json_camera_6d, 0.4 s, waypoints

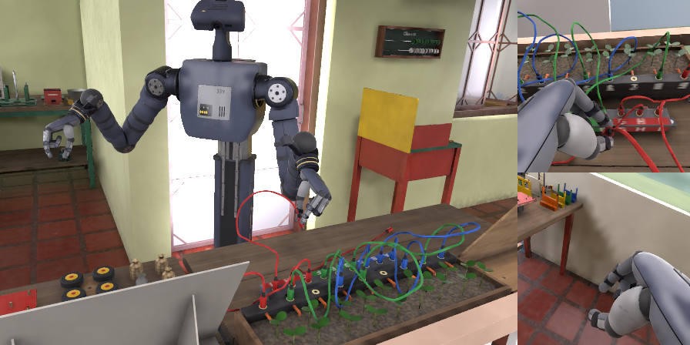R -645 -60 1320, 1 100 -7, -83 -3 -56, 15, tips 15 25 124, 15 68 126, 6 43 74, -10 40 66, -21 39 59. L 114 120 1067, -40 91 -7, -71 -26 66, 3, tips 8 -31 125, 17 -52 126, 7 -45 65, -10 -42 58, -21 -41 52. Base. Camera 611, 4 -95 -32
{"right": {"position": [-0.645, -0.060, 1.320], "rotation": [0.560, -0.066, -0.826, -0.828, -0.032, -0.559], "gripper": 0.015, "thumb": [0.015, 0.025, 0.124], "index": [0.015, 0.068, 0.126], "middle": [0.006, 0.043, 0.074], "ring": [-0.010, 0.040, 0.066], "little": [-0.021, 0.039, 0.059]}, "left": {"position": [0.114, 0.120, 1.067], "rotation": [-0.581, -0.312, -0.752, -0.709, -0.260, 0.656], "gripper": 0.003, "thumb": [0.008, -0.031, 0.125], "index": [0.017, -0.052, 0.126], "middle": [0.007, -0.045, 0.065], "ring": [-0.010, -0.042, 0.058], "little": [-0.021, -0.041, 0.052]}, "base": [0.000, 0.000, 0.000]}

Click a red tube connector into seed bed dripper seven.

{"right": {"position": [-0.645, -0.059, 1.320], "rotation": [0.563, -0.067, -0.824, -0.827, -0.033, -0.562], "gripper": 0.015, "thumb": [0.015, 0.025, 0.124], "index": [0.015, 0.068, 0.126], "middle": [0.006, 0.043, 0.074], "ring": [-0.010, 0.041, 0.065], "little": [-0.021, 0.039, 0.059]}, "left": {"position": [0.075, 0.111, 0.986], "rotation": [-0.380, -0.450, -0.808, -0.835, -0.210, 0.509], "gripper": 0.000, "thumb": [0.014, -0.044, 0.122], "index": [0.018, -0.044, 0.123], "middle": [0.007, -0.045, 0.065], "ring": [-0.010, -0.042, 0.057], "little": [-0.022, -0.041, 0.052]}, "base": [0.000, 0.000, -0.001]}
